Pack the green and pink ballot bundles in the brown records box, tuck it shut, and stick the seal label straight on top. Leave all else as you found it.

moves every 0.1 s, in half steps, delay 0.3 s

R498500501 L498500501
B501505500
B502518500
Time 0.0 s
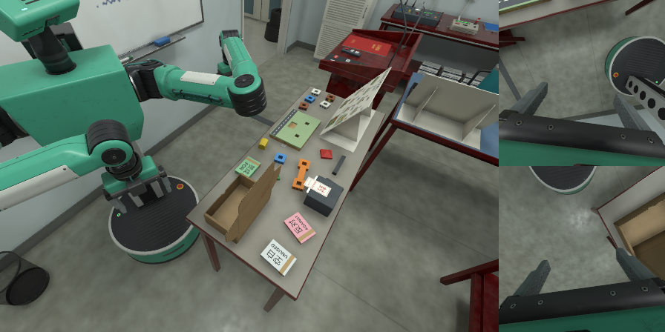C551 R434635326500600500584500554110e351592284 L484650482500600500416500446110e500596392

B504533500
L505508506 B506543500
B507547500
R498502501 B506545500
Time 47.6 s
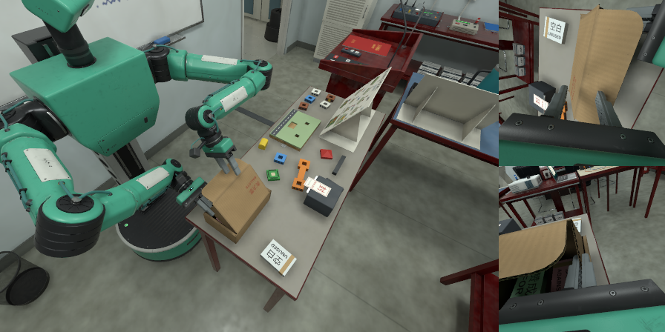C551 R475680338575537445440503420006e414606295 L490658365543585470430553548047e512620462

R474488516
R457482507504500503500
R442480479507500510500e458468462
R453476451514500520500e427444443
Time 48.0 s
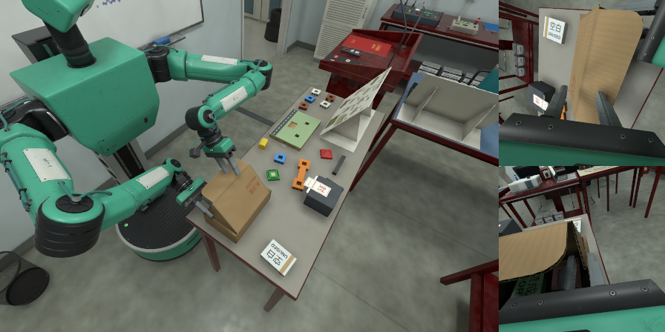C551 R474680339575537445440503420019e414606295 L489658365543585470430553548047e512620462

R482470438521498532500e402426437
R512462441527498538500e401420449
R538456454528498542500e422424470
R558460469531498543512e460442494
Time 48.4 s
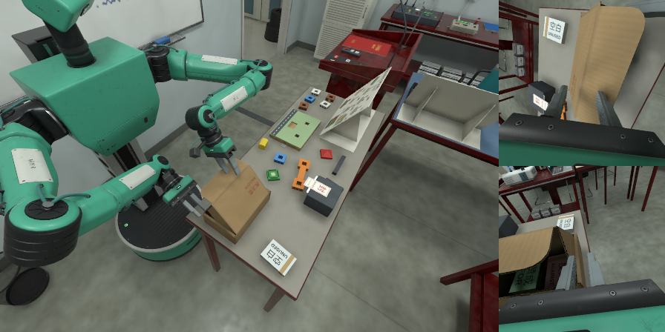C551 R464675334572546448440503420019e405599288 L490658365543585470430553548047e512620462

R572472480531498543500
R581490493530498541531
R589510507527498538500
R593526519525498535530
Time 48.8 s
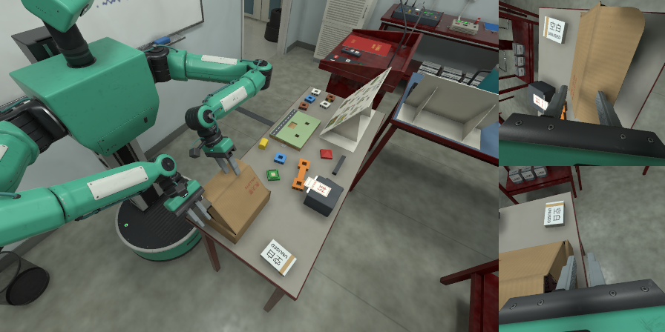C551 R472666324553576462441501419025e389583281 L489658365543585470430553548047e512619462

R592532523524498533500
R584542529521498530516
R573558539516498526500
R560570547514498520505
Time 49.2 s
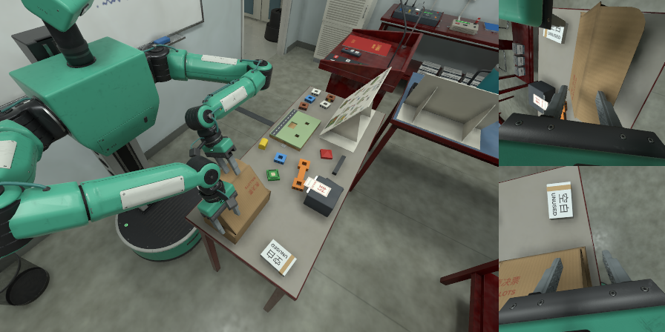C551 R492667324527594481442500419077e402586288 L489658365543585470430553548047e512619462

R544578552511498515500
R530576550508500512500
R519564542504500509500
R505548531
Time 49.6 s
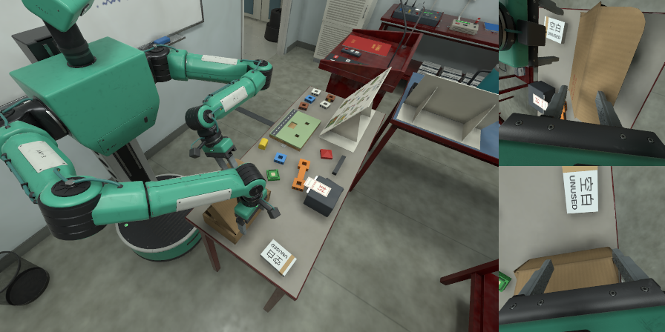C551 R509679332507600495443500418098e420602303 L489658365543585470430552548047e512619461

R491536519500500500500
R487522510500500500503
R491510504
hold
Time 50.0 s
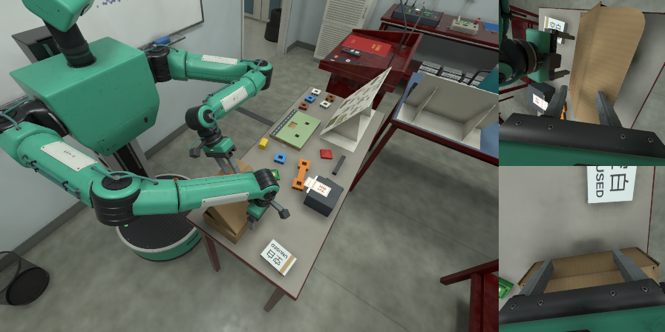C551 R514692342500600500443500418098e428613314 L489658365543585470430552548047e512619461

hold
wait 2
L495514504
L492526506
L490532507
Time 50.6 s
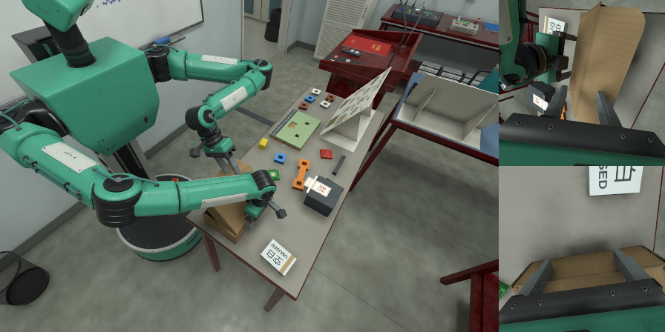C551 R513695343500600500443500418101e428614313 L489658365543585470430553548047e512619462

L492532506
L493532503
L495534503
L499534498
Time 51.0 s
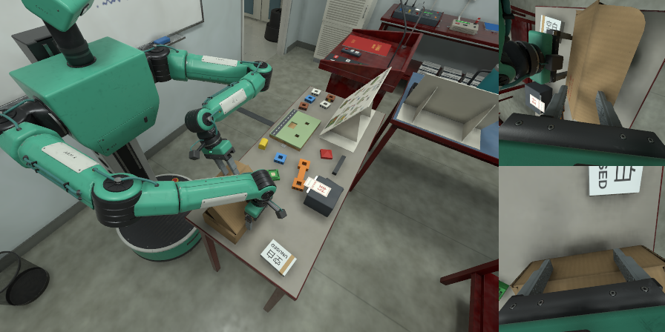C551 R513695343500600500443500418101e428614313 L488662366543585470430552548048e512622462

L505534496
L509534491
L514532491e498510501
L514532491e497510499
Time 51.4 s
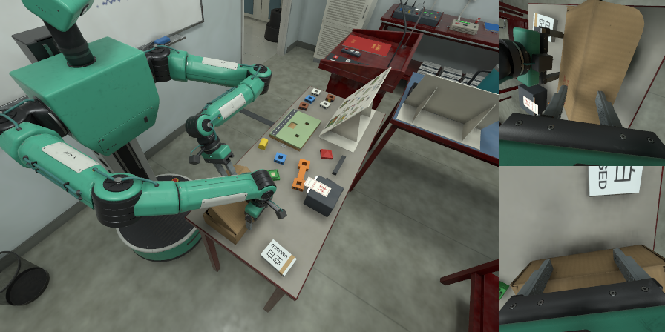C551 R513695343500600500443500418101e428614313 L487668367543585470430552548048e511626463

L514532491e497514499
R496502502 L508534494e497518499
L503534496e498518501
L498532501e497514499
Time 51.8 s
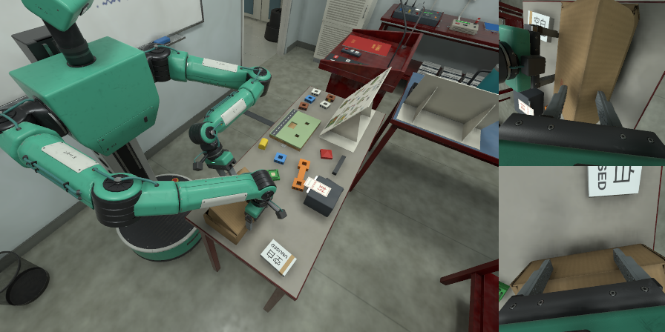C551 R513695343500600500443500418101e428614313 L489675366543585470430552548048e511628463

L495530503501500502504
L494522505506500508500
L492510506511500515504
L491506504517500523500
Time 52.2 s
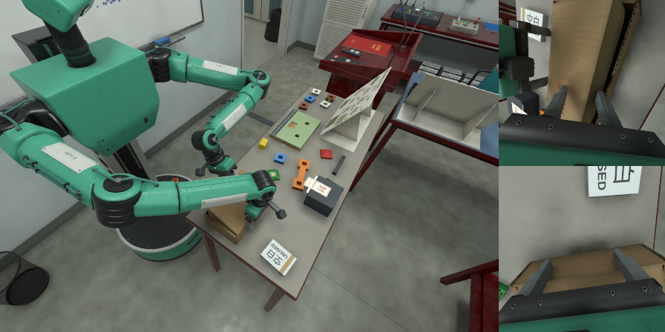C551 R513695343500600500443500418101e428614313 L490681365543585470429552548048e510631463

L489504505520500528503
L489504505518500525500
L490508507514500520500
L492516506509500514500
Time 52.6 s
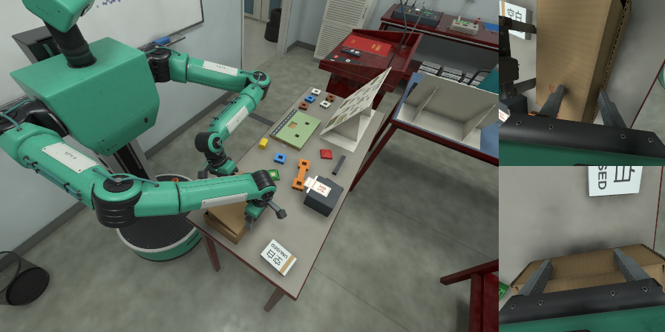C551 R513695343500600500443500418101e428614313 L488684366532592478424539552057e510632462

L494526505
L493528503
L495526503
L496524502
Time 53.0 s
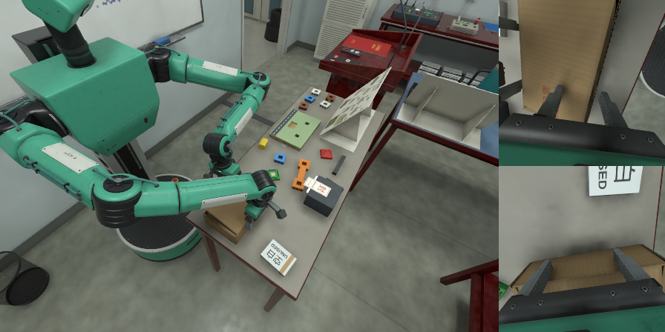C551 R513695343500600500443500418101e428614313 L487686367518598487419522555060e510632461

L496522502501500502500
L496514502
hold
hold
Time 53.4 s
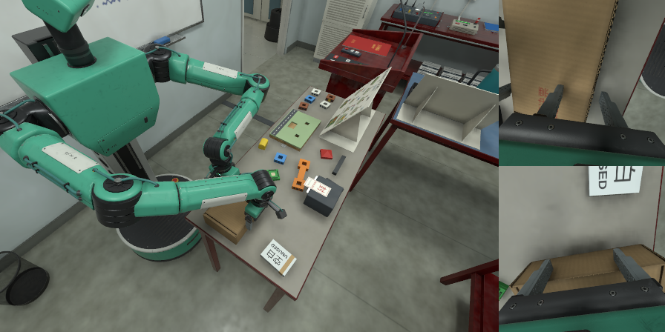C551 R513695343500600500443500418101e428615313 L486691368518598488419521555060e510635461

R502488499 L496494502
R505472496 L501474502503500501496
R506452495 L517450503498500496500
R506438493500500500460 L535440508494500492493
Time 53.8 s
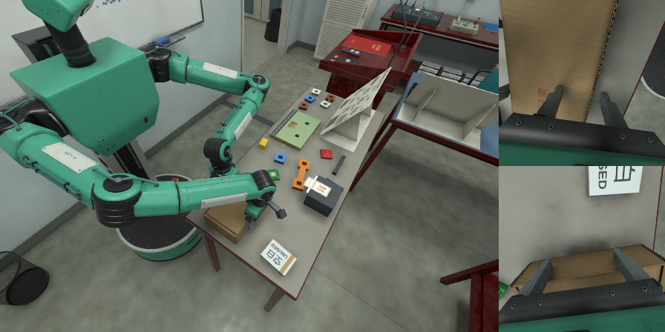C551 R513695343500600500443500418101e428615313 L486691368518598487419522555060e510635461

R503434492500500500460 L563454517488500484500e506468546
R500440491500500500460 L587472521485500478492e504474560
R498456492500498500460 L598480521485500476500
R499470494500498500460 L598484521482500475493
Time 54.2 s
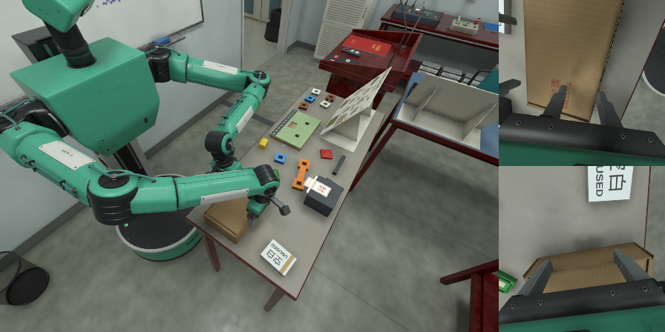C551 R514686342500600500443500418100e428610313 L490682369521597486420525555049e511631464

R496484497500500500460 L599488522482500475500
L597494523484500474500
L596500521483500473500
L596508521481500474500
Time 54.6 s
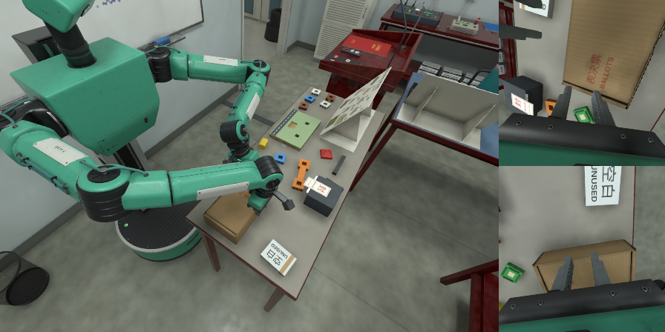C551 R515675340500600500444500417021e427604312 L511677373537589474426545551034e511627478

L595514524482500475500e486510551
L592516523484500474500
L586516519485500476500
L576516517485500478500
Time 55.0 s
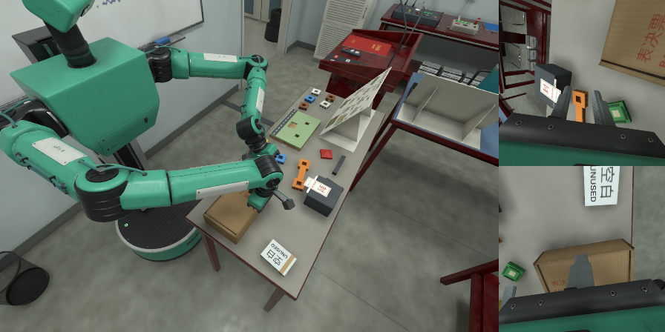C551 R514674340500600500444500417000e427604312 L534677378553576463437564543034e508629491

L560512514488498484500
L537508509490500489500
L517504503495500494500
hold
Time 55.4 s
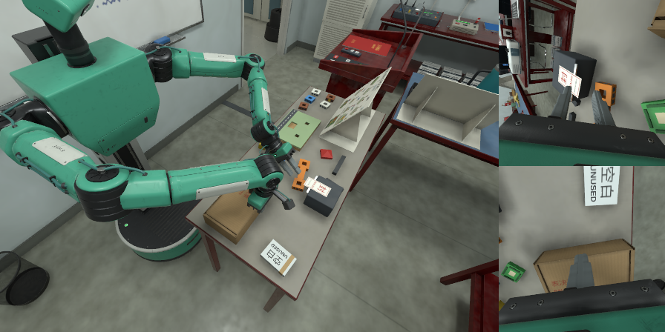C551 R514674340500600500444500417000e427604312 L553680383565561455450579535034e505632498

hold
hold
hold
hold
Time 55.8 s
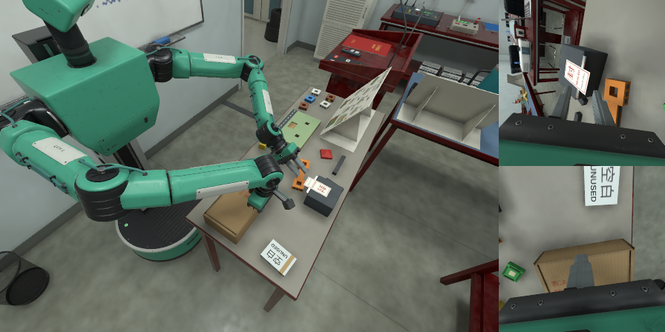C551 R514674340500600500444500417000e427604312 L559681384568556453454583532034e505634500

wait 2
L507508492
L517516483
L524522480
L527522478500502500500
L525520482
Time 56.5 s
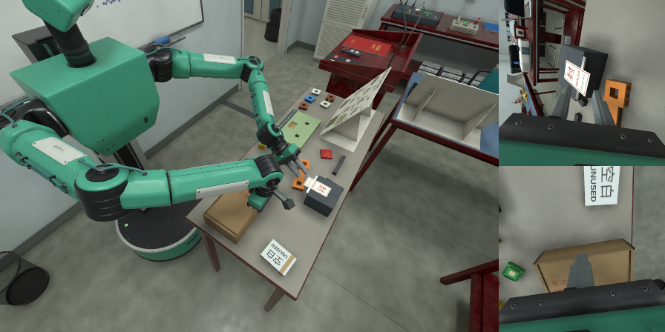C551 R514674340500600500444500417000e427604312 L560683383568556453454583532034e505634499

L516516486
L507508492
hold
hold
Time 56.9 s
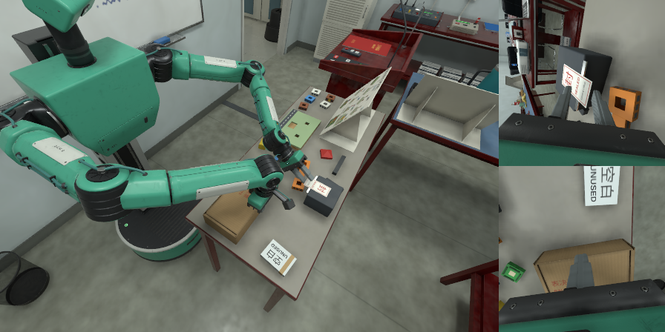C551 R514674340500600500444500417000e427604312 L566687379568556452454583532034e506636493

L498500501500500500466
L498500501
hold
hold
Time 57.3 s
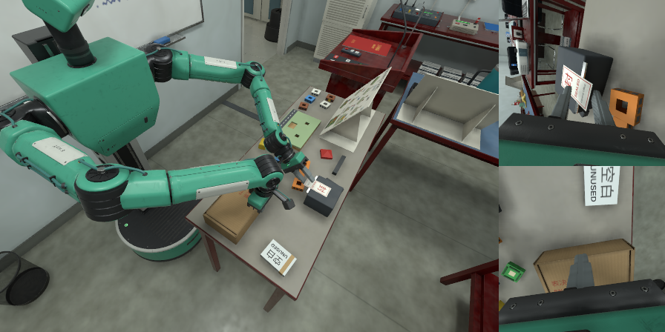C551 R514674340500600500444500417000e427604312 L567688378568556452454583532034e506637492

hold
hold
L503482496e506486493
L509466491e508476489
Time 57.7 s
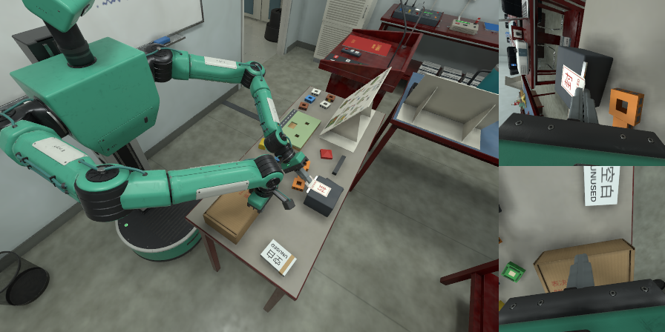C551 R514674340500600500444500417000e427604312 L567688378568556452454583532000e506637492

L516456486
L519456484
L521454484
L519454484
